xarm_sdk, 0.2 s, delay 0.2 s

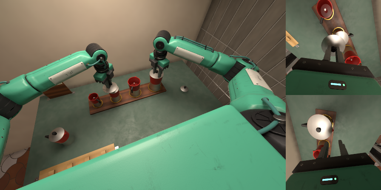R 556 -289 235, 0 0 -100, -95 -30 0, 35. L 586 8 220, 0 0 -100, 76 -65 0, 16. Base. Camera 124 -27 718, 53 -21 -82, -36 -93 0
right.set_servo_cartesian([556.3, -288.9, 235.0, -179.8, 0.2, -72.6])
right.set_gripper_position(271)
left.set_servo_cartesian([586.1, 8.5, 220.1, 180.0, 0.2, 49.3])
left.set_gripper_position(123)
base.move(0.0, 0.0, 0.0)

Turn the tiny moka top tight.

right.set_servo_cartesian([540.2, -396.4, 212.7, -179.7, 0.4, -68.8])
left.set_servo_cartesian([594.7, -99.8, 218.4, 179.7, 0.1, 49.3])
left.set_gripper_position(53)
base.move(0.2, 0.2, 0.0)
